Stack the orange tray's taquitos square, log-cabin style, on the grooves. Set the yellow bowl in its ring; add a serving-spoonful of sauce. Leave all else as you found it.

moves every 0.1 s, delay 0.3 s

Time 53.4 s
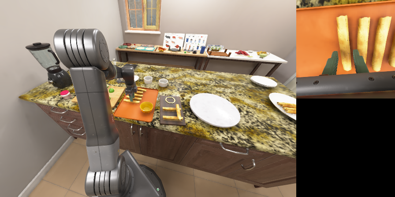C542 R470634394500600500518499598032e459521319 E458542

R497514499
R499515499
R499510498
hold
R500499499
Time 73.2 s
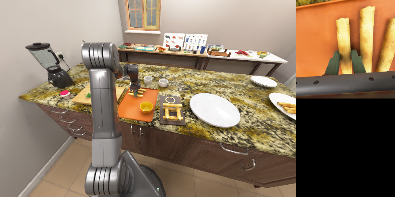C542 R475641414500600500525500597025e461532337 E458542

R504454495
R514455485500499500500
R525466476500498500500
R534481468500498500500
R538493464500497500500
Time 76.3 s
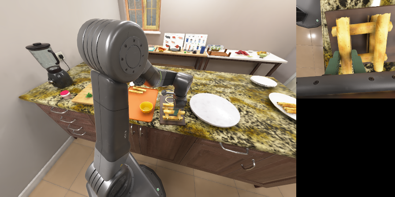C542 R544624352500600500507500600025e485515300 E458542

R499510499
R499509500
R499505500
hold
hold
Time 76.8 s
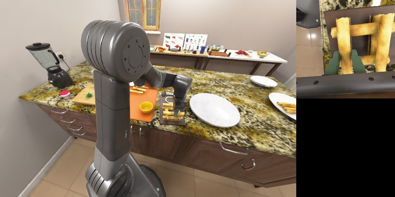C542 R544628351500600500507500600025e486516301 E458542

hold
hold
hold
hold
R499499499
hold
hold
R499499500
R499499500499500500507
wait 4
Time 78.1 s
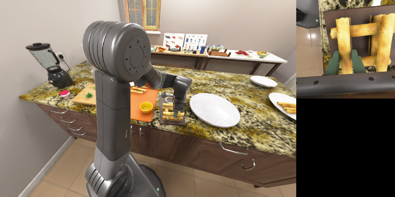C542 R544628351500600500507500600027e487516302 E458542

hold
R499490499
R497481502
R486481513
R474488526500501500500
R466495536500503500500
R463500539500503500500
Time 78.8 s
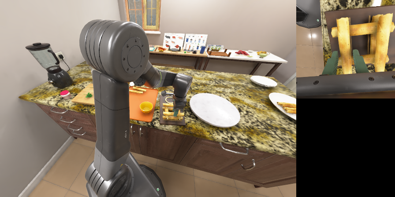C542 R543623352500600500507500600032e484515300 E458542

R462502539501503500500
R462501539501502500500
R462502539500502500500
R462502540500503500500
R462502540501503500500
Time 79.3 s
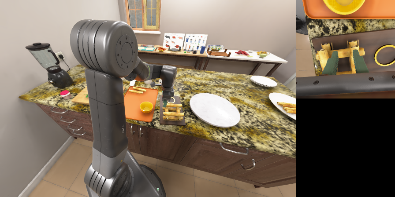C542 R525622371500600500512500599032e478517307 E458542

R463502539501503501500
R463502539
R463502539500502500500
R462502539500503500500
R462502539501503500500
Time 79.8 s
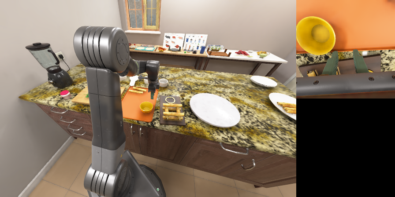C542 R505623393500600500517500599032e472521319 E458542

R463502538501503500500
R464503538
R466510536500502501500
R470518531500502501500
R481522519
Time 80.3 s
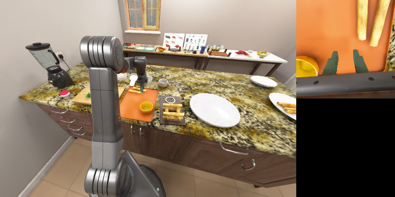C542 R485624413501600500522500598032e465529333 E458542

R491520507501501500500
R499512500
R500504499
hold
hold
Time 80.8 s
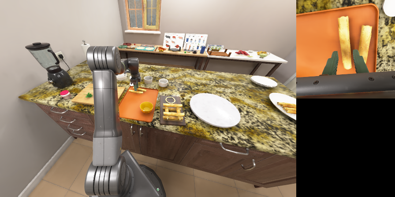C543 R474634425500600499524501597032e461537342 E458542

hold
hold
R501498498
R501498497
hold
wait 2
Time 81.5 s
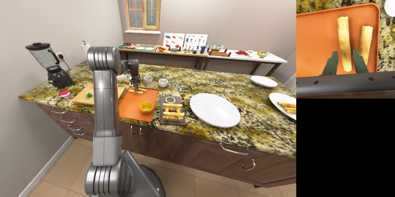C543 R475634425500600500524500597032e461537342 E458542

R498504499500499500500
R496509499
R497514499
R499515499
R500510499
hold
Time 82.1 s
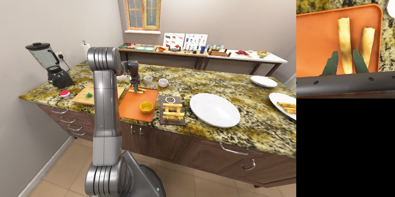C543 R474638425500600500523500597032e461538343 E458542

R500499498
hold
R500499499501500500493
hold
hold
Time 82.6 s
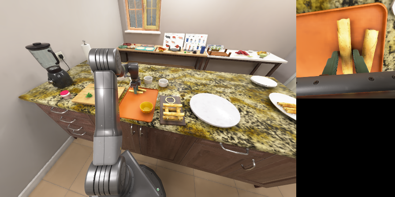C543 R474641425500600500523500597032e460539344 E458542

hold
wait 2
R500489498
R500478498
R501463498500500500500
R503453496500501500500
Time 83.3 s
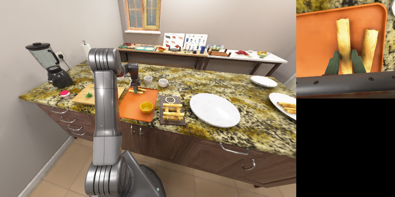C543 R474641425500600500523500597025e460538343 E458542

R511450490500505500500
R520456482500510500500
R530469474500515500500
R537482467500519500500
R541494464499521500500
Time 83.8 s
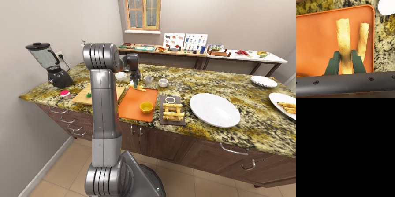C543 R477620422500600500528500596025e463530334 E458542

R542499464499522500500
R541501464500521500500
R541501464500521500500
R541501464500521500500
R542502464500521500500
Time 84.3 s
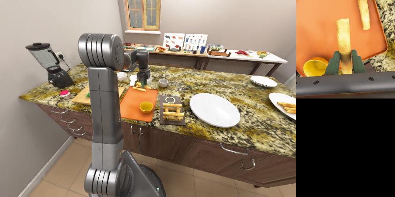C542 R497614406500600500560500580025e471523321 E458542

R542501464500521499500
R541501464499522499500
R541501465500522500500
R541502464500521500500
R541501464500521500500
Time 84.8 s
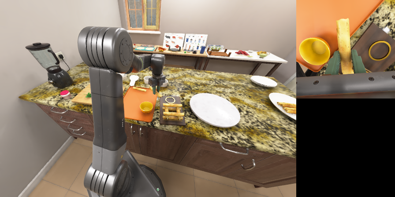C542 R520615387500600500586500551025e478519312 E458542

R541501465499521499500
R541501465499521499500
R538503467500520500500
R529505475500515500500
R518507484500510499500
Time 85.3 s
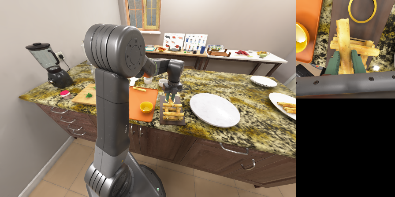C542 R542616369500600500599500513025e486518306 E458542

R508504492
R501501497
hold
hold
hold
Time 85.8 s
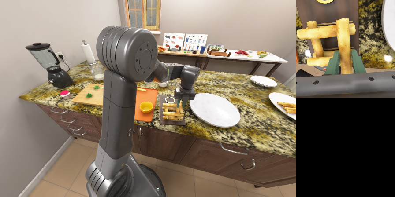C542 R554618359500600500600500493025e490518305 E458542

hold
hold
R498500501
hold
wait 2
R499503499
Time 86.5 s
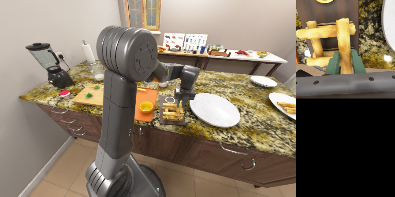C542 R553619360500600500600500493025e490519305 E458542

R499508499
R499510499
R499509499
R499505500
hold
hold
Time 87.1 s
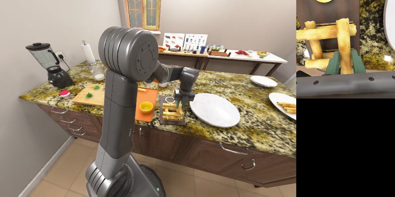C542 R553622360500600500600500493025e491519306 E458542

R499499499
hold
hold
hold
R499500500500500500507
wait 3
R499499499
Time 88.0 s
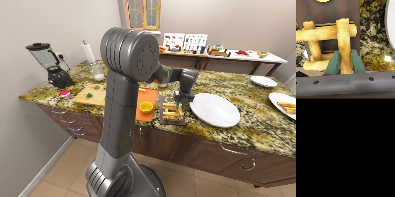C542 R553623360500600500600500493031e491519307 E458542

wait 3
R499490500
R497481502500499500500
R487482513500494500500
R475489526500487500500
R467497536500483500500
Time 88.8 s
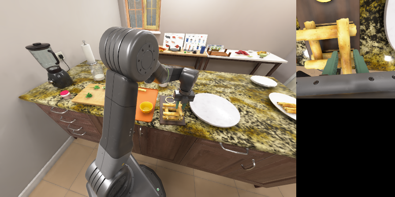C542 R553619360500600500600500494032e490519305 E458542

R464502539500481500500
R463505540500480500500
R463505539500480500500
R463504539500481500500
R463504539500481501500
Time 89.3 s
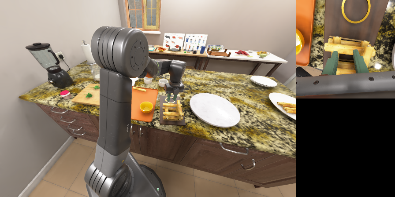C542 R537618378500600500597500524032e485520312 E458542

R463504540501480501500
R463505539501480500500
R463505539500480500500
R464505539500481500500
R464505539501481501500
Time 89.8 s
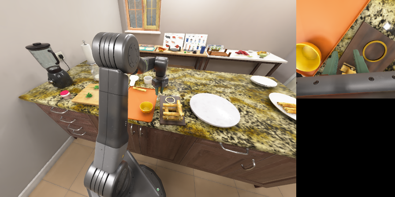C542 R517620399500600500582500557032e478524323 E458542

R464504538501480501500
R464504539501480500500
R464506538500481500500
R467513535500482500500
R472521531501485500500
